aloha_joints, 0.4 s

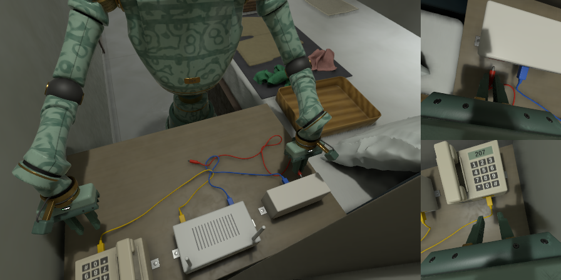R joints 47 29 -23 74 70 -103 34, 611 -330 116, 33 6 -94, 18 -98 0, 30. L joints 28 32 -23 93 64 -108 65, 512 316 47, 25 4 -97, 17 -99 0, 10. Torso joints 354. Base. Camera 799 -56 702, -57 12 -82, 17 98 2
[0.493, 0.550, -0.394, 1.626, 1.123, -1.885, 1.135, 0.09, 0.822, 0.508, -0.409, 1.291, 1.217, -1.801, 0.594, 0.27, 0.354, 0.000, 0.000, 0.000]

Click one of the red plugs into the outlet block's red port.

[0.539, 0.526, -0.406, 1.565, 1.108, -1.871, 1.110, 0.00, 0.823, 0.507, -0.409, 1.289, 1.217, -1.800, 0.592, 0.27, 0.354, 0.000, 0.000, 0.000]
